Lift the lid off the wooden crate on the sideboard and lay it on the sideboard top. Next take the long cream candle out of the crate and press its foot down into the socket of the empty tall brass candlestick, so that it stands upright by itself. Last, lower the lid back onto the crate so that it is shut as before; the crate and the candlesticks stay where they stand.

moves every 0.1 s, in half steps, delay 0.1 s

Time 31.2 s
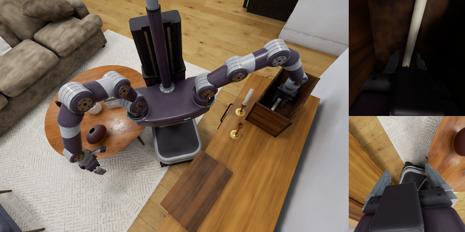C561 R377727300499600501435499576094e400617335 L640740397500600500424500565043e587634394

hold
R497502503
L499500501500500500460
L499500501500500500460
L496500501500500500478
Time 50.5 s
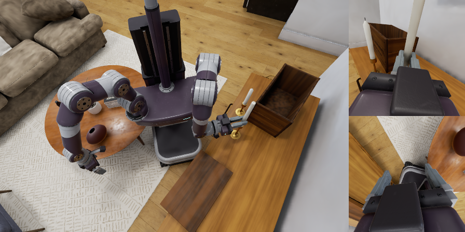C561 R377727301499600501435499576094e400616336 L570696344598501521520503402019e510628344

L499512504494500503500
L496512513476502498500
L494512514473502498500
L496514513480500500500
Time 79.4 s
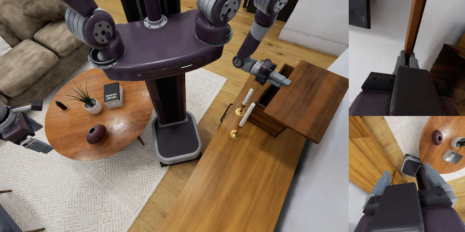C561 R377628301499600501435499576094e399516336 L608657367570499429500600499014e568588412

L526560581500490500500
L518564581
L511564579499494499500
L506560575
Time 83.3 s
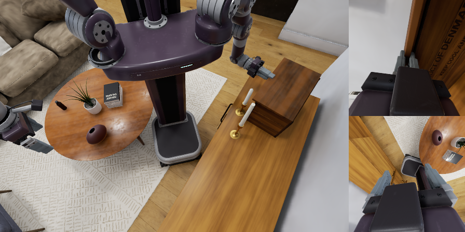C561 R377628301499600501435499576094e399517336 L614690404570505429498600504014e554624429

L497504503
L499504501
L496504501499500499500
R497502503 L496500501499500499500
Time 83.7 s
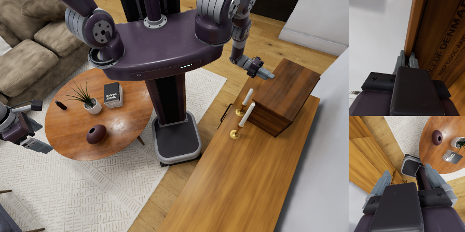C561 R377628301499600501435499576094e399517336 L614691405570504429498600504014e553627428

hold
hold
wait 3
L496498501497500497500
hold
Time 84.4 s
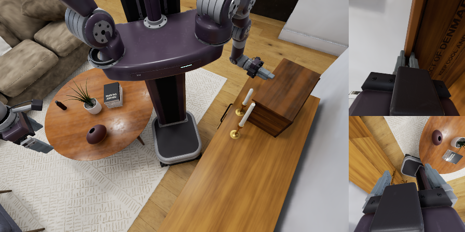C561 R377627301499600501435499576094e399516336 L614691405570504429498600504014e553626428

hold
hold
L497500503500500500513
hold
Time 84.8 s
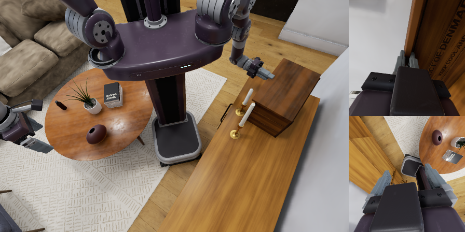C561 R377627301499600501435499576094e399516336 L614691404570504429498600504026e553626428

hold
hold
hold
L494500506501500501500
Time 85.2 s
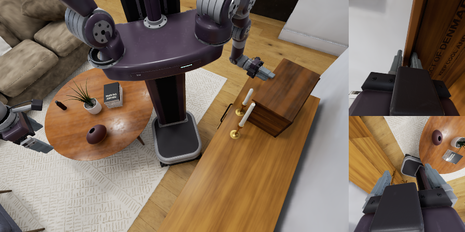C561 R377627301499600501435499576094e399516336 L614691404570504429499600504027e553626428

L491500508
L489500511
L489500514
L491500511
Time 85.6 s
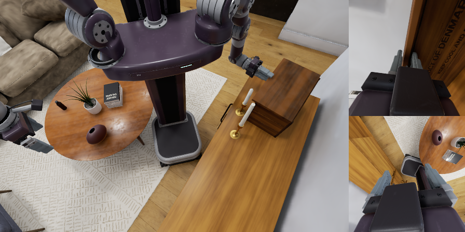C561 R377627301499600501435499576094e399516336 L612691406570505429498600504027e552626429

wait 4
L497502503
hold
L497502503
hold
hold
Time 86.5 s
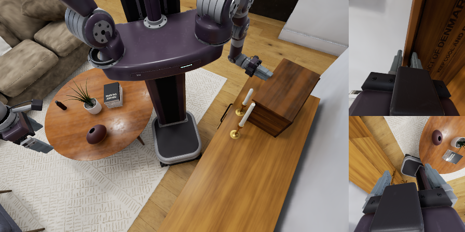C561 R377627301499600501435499576094e399516336 L612691407570505429498600504027e552626430

L497502503500500500473
hold
hold
hold
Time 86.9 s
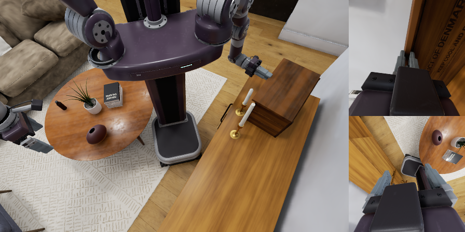C561 R377628301499600501435499576094e399516336 L612691407570505429498600504014e552626429

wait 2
L499502501
L501502499501500501500
L504500496
L507500496
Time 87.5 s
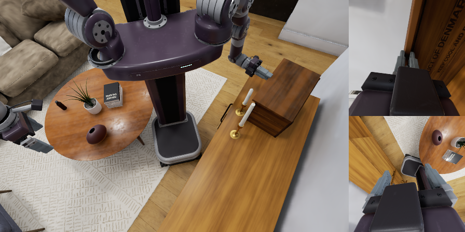C561 R377627301499600501435499576094e399516336 L613691406570505429497600505014e552626430

L507500496
L504500496
R494504503 L503502497
L501504499499500499500
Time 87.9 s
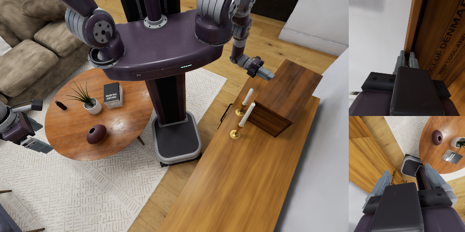C561 R377627301499600501435499576094e399516336 L615691405570506429497600505014e554625428

L499506501497500497500
L497508503497500497500
L497508503497500497500
L497508503497500497500
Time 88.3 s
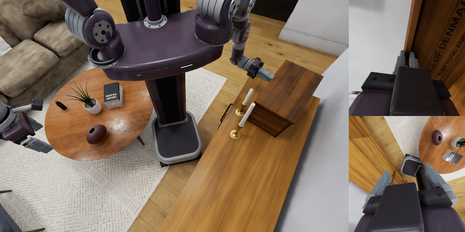C561 R377627301499600501435499576094e399516336 L615692405570502428499600503014e552630427

L497508503497500497500
hold
R496502504 L496500501
hold
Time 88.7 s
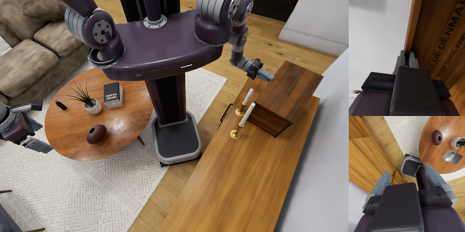C561 R377628301499600501435499576094e399516336 L615693405570501428501600502014e551632425

hold
hold
hold
hold
L497500503500500500520
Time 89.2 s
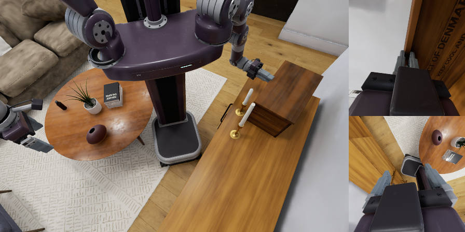C561 R377627301499600501435499576094e399516336 L615693404570501429501600502014e551632426

hold
hold
hold
hold
L493502507
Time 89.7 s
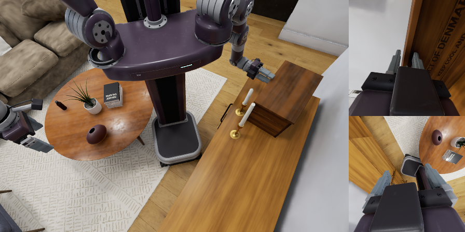C561 R377627301499600501435499576094e399516336 L615693405570501429501600502034e551632426

L484500515
L489498523500496500500
L501498530500488500500
L517498537500480500500
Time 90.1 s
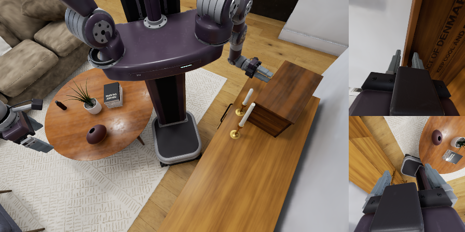C561 R377627301499600501435499576094e399516336 L613693408572501430500600502034e550631427

L529496547500474500500
L536494554501468501500
L538492561501464501500
L533492565500464500500
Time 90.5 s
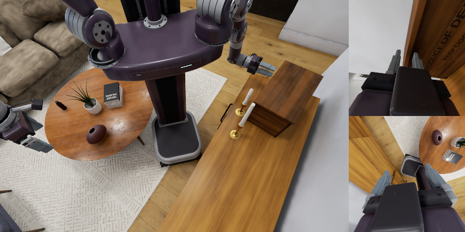C561 R377627301499600501435499576094e399516336 L620691418585502447499600502034e550629429

L529492570500464500500
L523494569500464500500
L519494571501462499500
L515494569500462500500
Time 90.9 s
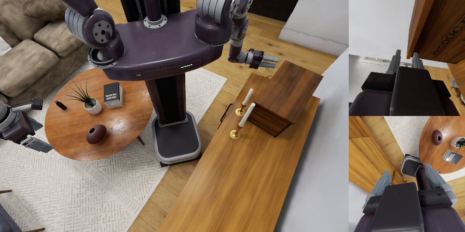C561 R377627301499600501435499576094e399516336 L627689433596501472499600502034e551627430

L511494568500466500500
L508496559500472500500
L505496548500476500500
L501498530500484500500
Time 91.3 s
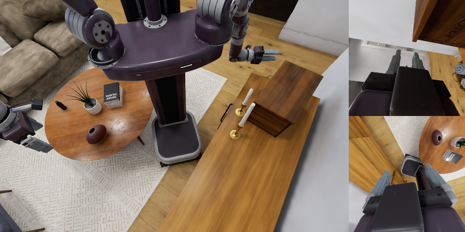C561 R377627301499600501435499576094e399516336 L629688446600501494499600502034e551625430

hold
hold
hold
hold
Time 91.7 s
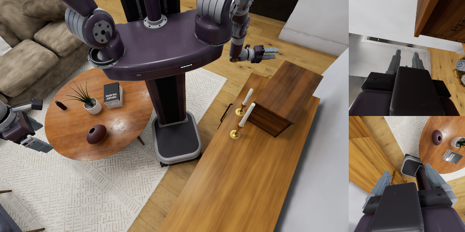C561 R377627301499600501435499576094e399516336 L630687448600501499499600502034e552624430

hold
hold
hold
hold
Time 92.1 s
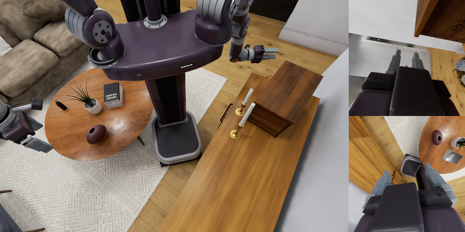C561 R377627301499600501435499576094e399516336 L630687448600501499499600502034e552624430

hold
hold
hold
hold
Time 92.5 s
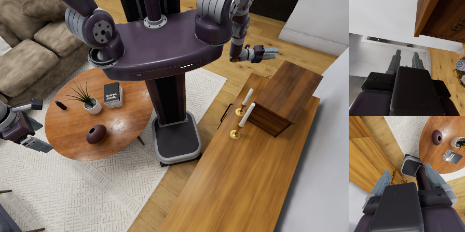C561 R377627301499600501435499576094e399516336 L630687448600501499499600502034e552624430

done
